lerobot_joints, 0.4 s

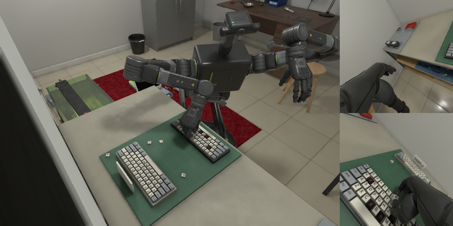R joints 142 48 -117 134 76 -95 124, 462 -224 46, 1 0 -100, 72 -69 1, 4, tips 17 32 107, 18 59 108, 7 44 69, -10 41 62, -21 40 55. L joints 145 47 -82 116 95 -98 70, 458 172 243, 0 0 -100, -100 0 0, 96, tips 15 12 123, 21 -106 124, 4 -106 125, -13 -107 122, -28 -104 102. Torso joints 118. Base. Camera 1112 -401 754, -75 9 -65, 13 99 -2
{"right_j1.pos": 142.2, "right_j2.pos": 48.4, "right_j3.pos": -117.0, "right_j4.pos": 133.6, "right_j5.pos": 76.2, "right_j6.pos": -95.1, "right_j7.pos": 124.4, "right_grip.pos": 4, "right_thumb_x.pos": 17.4, "right_thumb_y.pos": 32.4, "right_thumb_z.pos": 106.8, "right_index_x.pos": 18.1, "right_index_y.pos": 59.0, "right_index_z.pos": 108.3, "right_middle_x.pos": 6.5, "right_middle_y.pos": 43.6, "right_middle_z.pos": 68.5, "right_ring_x.pos": -9.5, "right_ring_y.pos": 40.8, "right_ring_z.pos": 61.6, "right_little_x.pos": -21.5, "right_little_y.pos": 40.4, "right_little_z.pos": 55.4, "left_j1.pos": 144.8, "left_j2.pos": 47.1, "left_j3.pos": -81.5, "left_j4.pos": 116.4, "left_j5.pos": 94.9, "left_j6.pos": -98.5, "left_j7.pos": 69.5, "left_grip.pos": 100, "left_thumb_x.pos": 15.1, "left_thumb_y.pos": 12.0, "left_thumb_z.pos": 123.1, "left_index_x.pos": 21.1, "left_index_y.pos": -105.7, "left_index_z.pos": 124.2, "left_middle_x.pos": 4.0, "left_middle_y.pos": -106.2, "left_middle_z.pos": 125.3, "left_ring_x.pos": -12.5, "left_ring_y.pos": -106.9, "left_ring_z.pos": 121.5, "left_little_x.pos": -28.1, "left_little_y.pos": -104.4, "left_little_z.pos": 102.2, "t1.pos": 118.1, "forward.pos": 0.0, "left.pos": 0.0, "turn_left.pos": 0.0}

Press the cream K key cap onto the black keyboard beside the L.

{"right_j1.pos": 140.7, "right_j2.pos": 40.7, "right_j3.pos": -114.0, "right_j4.pos": 135.5, "right_j5.pos": 88.4, "right_j6.pos": -103.3, "right_j7.pos": 148.0, "right_grip.pos": 0, "right_thumb_x.pos": 17.4, "right_thumb_y.pos": 34.8, "right_thumb_z.pos": 105.6, "right_index_x.pos": 18.4, "right_index_y.pos": 56.1, "right_index_z.pos": 107.0, "right_middle_x.pos": 6.5, "right_middle_y.pos": 43.6, "right_middle_z.pos": 68.4, "right_ring_x.pos": -9.6, "right_ring_y.pos": 41.0, "right_ring_z.pos": 61.6, "right_little_x.pos": -21.3, "right_little_y.pos": 40.4, "right_little_z.pos": 55.3, "left_j1.pos": 144.8, "left_j2.pos": 46.9, "left_j3.pos": -81.5, "left_j4.pos": 116.4, "left_j5.pos": 94.9, "left_j6.pos": -98.5, "left_j7.pos": 69.6, "left_grip.pos": 100, "left_thumb_x.pos": 15.1, "left_thumb_y.pos": 12.0, "left_thumb_z.pos": 123.1, "left_index_x.pos": 21.1, "left_index_y.pos": -105.7, "left_index_z.pos": 124.2, "left_middle_x.pos": 4.0, "left_middle_y.pos": -106.2, "left_middle_z.pos": 125.3, "left_ring_x.pos": -12.5, "left_ring_y.pos": -106.9, "left_ring_z.pos": 121.5, "left_little_x.pos": -28.1, "left_little_y.pos": -104.4, "left_little_z.pos": 102.2, "t1.pos": 118.2, "forward.pos": 0.0, "left.pos": -0.1, "turn_left.pos": 0.0}
